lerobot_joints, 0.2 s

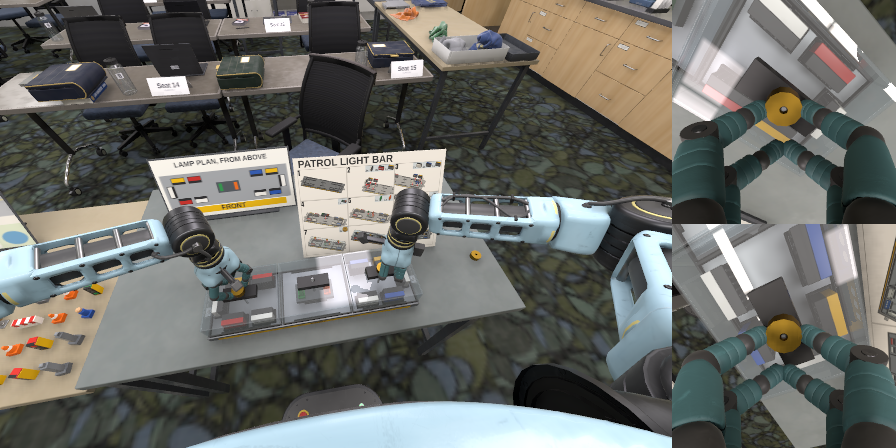R joints 71 54 -96 115 71 -76 86, 397 -189 962, 0 0 -100, 93 -37 0, 21, tips 18 -19 131, 19 19 131, -19 4 126, -19 -6 127. L joints 77 54 -101 113 -106 73 -169, 412 201 963, 0 0 -100, -64 77 0, 22, tips 19 19 131, 19 -19 131, -19 -6 127, -19 6 127. Torso joints 838. Base. Camera 128 -10 1530, 60 -9 -79, -15 -99 0
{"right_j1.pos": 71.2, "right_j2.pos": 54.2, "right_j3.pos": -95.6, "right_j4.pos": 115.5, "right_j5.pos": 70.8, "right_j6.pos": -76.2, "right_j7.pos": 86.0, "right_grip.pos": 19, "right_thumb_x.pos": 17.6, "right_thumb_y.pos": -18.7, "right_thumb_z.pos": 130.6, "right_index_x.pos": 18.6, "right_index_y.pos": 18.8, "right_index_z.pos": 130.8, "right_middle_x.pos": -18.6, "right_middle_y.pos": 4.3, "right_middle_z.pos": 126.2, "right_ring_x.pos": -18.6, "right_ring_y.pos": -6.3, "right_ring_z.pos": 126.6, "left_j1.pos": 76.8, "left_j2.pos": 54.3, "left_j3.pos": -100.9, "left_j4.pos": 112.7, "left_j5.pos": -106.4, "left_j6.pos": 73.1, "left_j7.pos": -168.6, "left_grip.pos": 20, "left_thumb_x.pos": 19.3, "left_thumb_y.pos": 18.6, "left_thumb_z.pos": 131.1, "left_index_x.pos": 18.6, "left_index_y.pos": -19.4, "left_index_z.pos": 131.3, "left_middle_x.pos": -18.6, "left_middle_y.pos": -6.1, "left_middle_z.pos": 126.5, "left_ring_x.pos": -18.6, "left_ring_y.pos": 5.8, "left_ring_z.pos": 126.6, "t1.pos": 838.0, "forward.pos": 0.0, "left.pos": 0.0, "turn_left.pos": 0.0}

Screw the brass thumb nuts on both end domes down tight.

{"right_j1.pos": 71.2, "right_j2.pos": 54.5, "right_j3.pos": -95.6, "right_j4.pos": 115.8, "right_j5.pos": 70.8, "right_j6.pos": -76.3, "right_j7.pos": 91.4, "right_grip.pos": 6, "right_thumb_x.pos": 18.3, "right_thumb_y.pos": 1.7, "right_thumb_z.pos": 122.1, "right_index_x.pos": 19.6, "right_index_y.pos": -12.8, "right_index_z.pos": 114.0, "right_middle_x.pos": -18.6, "right_middle_y.pos": -10.5, "right_middle_z.pos": 117.2, "right_ring_x.pos": -18.6, "right_ring_y.pos": 10.2, "right_ring_z.pos": 117.0, "left_j1.pos": 76.8, "left_j2.pos": 54.2, "left_j3.pos": -100.9, "left_j4.pos": 112.7, "left_j5.pos": -106.4, "left_j6.pos": 73.1, "left_j7.pos": -168.7, "left_grip.pos": 6, "left_thumb_x.pos": 19.0, "left_thumb_y.pos": 3.8, "left_thumb_z.pos": 125.8, "left_index_x.pos": 18.6, "left_index_y.pos": 2.2, "left_index_z.pos": 122.3, "left_middle_x.pos": -18.6, "left_middle_y.pos": 0.7, "left_middle_z.pos": 123.0, "left_ring_x.pos": -18.6, "left_ring_y.pos": -0.8, "left_ring_z.pos": 123.1, "t1.pos": 838.0, "forward.pos": 0.0, "left.pos": -0.1, "turn_left.pos": 0.0}
